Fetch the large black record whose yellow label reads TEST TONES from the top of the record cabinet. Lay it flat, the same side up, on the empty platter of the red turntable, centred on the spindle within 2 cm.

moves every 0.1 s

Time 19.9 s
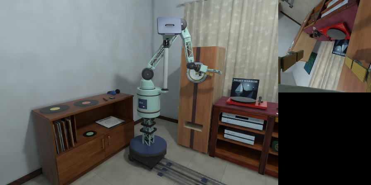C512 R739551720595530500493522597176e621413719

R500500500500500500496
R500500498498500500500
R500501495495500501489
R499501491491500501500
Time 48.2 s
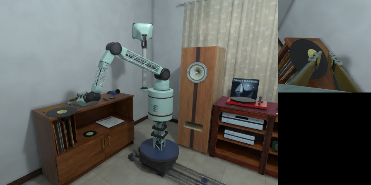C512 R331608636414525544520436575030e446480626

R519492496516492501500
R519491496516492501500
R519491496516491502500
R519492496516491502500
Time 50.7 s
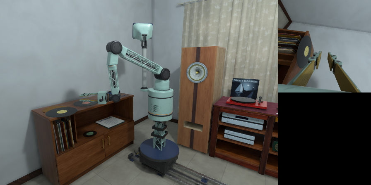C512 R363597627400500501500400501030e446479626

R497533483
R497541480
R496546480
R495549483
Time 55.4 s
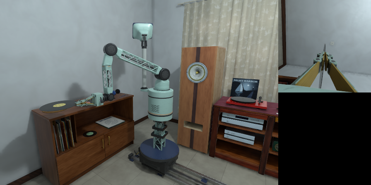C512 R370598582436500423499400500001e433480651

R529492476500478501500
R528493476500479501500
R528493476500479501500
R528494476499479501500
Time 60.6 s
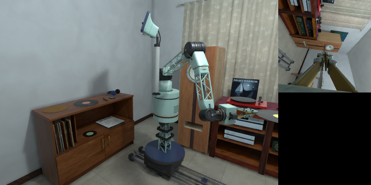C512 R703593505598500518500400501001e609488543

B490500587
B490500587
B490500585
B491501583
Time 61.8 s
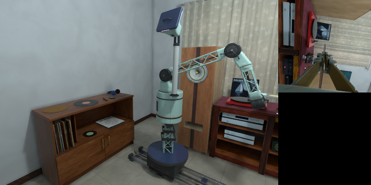C512 R799593617565501576501400501001e701487587

B497503556
R499500499 B497502553
B497502548
B498502544
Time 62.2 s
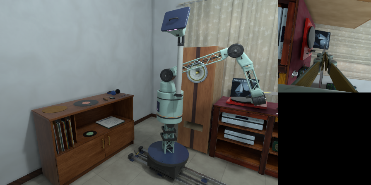C512 R808593650552501585500400501001e716487604

B499502539
B499501536
B498501531
B499501525
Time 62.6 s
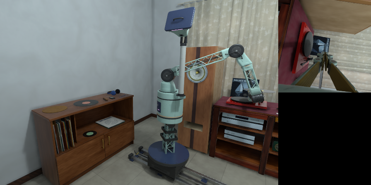C512 R810593673543501590500400501001e724487618

B500501520
B500500516
B499500512
R500500500501500499500 B500500507
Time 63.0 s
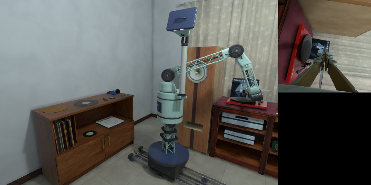C512 R810593683538501592500400501001e727487624

hold
hold
hold
R500499500
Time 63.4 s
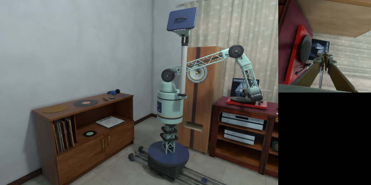C512 R810593684538500593500400500001e727488624

R500499500501500499500
hold
hold
hold
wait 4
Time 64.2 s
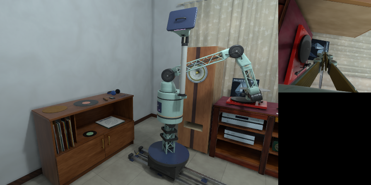C512 R810593684538500593500400500001e727488624

R500503507
R500508515500499500500
R499513526
R499516532499499501500
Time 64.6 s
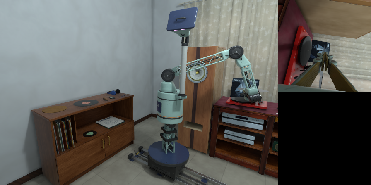C512 R810597692537500593500400500001e729490628

R499520538499499501500
R499522542499499501500
R499523544499499501500
R498523543499499501500
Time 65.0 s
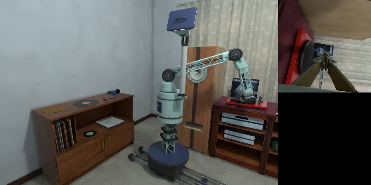C512 R810606709535502594503400501001e734495639

R499524539499499501500
R500524533499499501500
R502524526
R502525519
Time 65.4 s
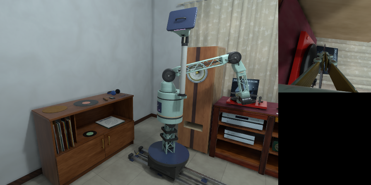C512 R811617723533504594505400503001e739502650

R503525512500500500500
R503523507
R503519504
R502514504
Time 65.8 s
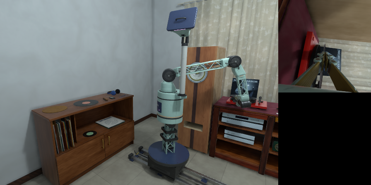C512 R812626726533504594505400502001e742512652

R501507502
R500502501
hold
hold
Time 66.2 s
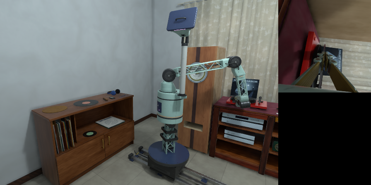C512 R812627726533505594505400503001e742513653

R500503501
R501506501
R501509501
R500509500
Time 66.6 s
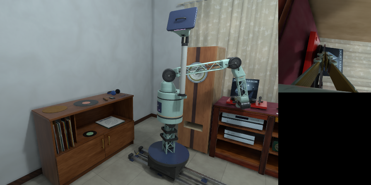C512 R812630727533504594505400503001e743515653

R499506500
R500503500
hold
hold
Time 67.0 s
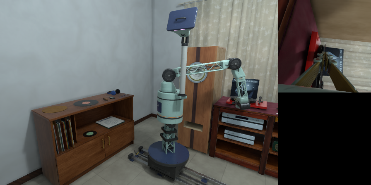C512 R812631727533504594505400503001e743517653

hold
R500500500499500500510
R500500500500500500507
R500499500500500500500
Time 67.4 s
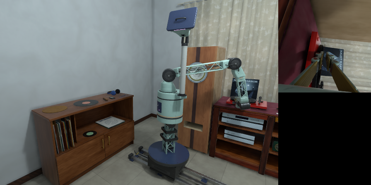C512 R812631727533504594505400503013e743517653

R500500500
R499499500
R495500498
R491500495
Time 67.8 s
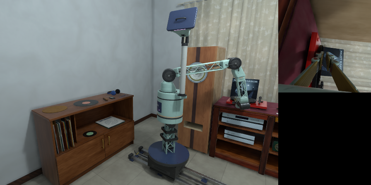C512 R811631726533505594505400503013e743516653

R491500494
R493501496
R496504498
R498507499
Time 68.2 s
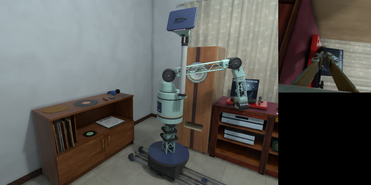C512 R808632725533505594505400503013e743516651

R500508500
R500507500
R499504499
R496502498
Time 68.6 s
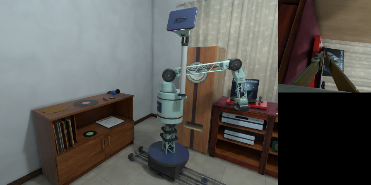C512 R808634724533504594505400503013e743519651

R491501495
R486499491
R478494487498500501500
R474488485496500501511
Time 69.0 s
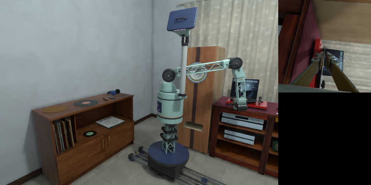C512 R801633720534506594505400505013e742516647

R478479488492500503500
R485472492488500504500
R489466495486500505525
R491465495485500505500
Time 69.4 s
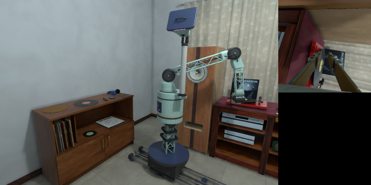C512 R794621717537522590511403520040e735492646

R491465495485500505539
R491465495485500505500
R492465496485500505521
R492466497485500505500
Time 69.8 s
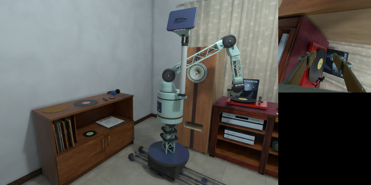C512 R791607715537542583518409538079e722463651

R493468496486500505500
R494474497489500504500
R496481497492500503500
R498490499495500502500
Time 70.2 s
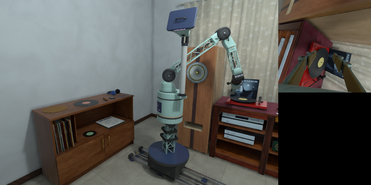C512 R788597713535555576523416550079e710445656

hold
hold
hold
hold
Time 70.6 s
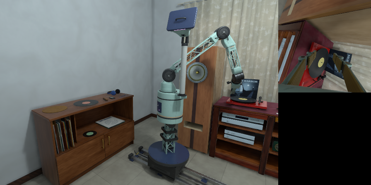C512 R788597713535556575523417551079e708443657

hold
hold
hold
hold
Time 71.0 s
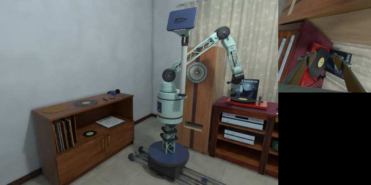C512 R788597713535556575523417551079e708443657

hold
hold
hold
hold
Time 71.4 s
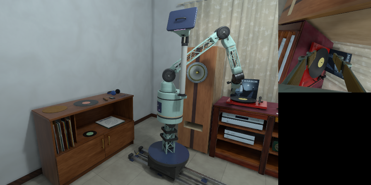C512 R788597713535556575523417551079e708443657

done
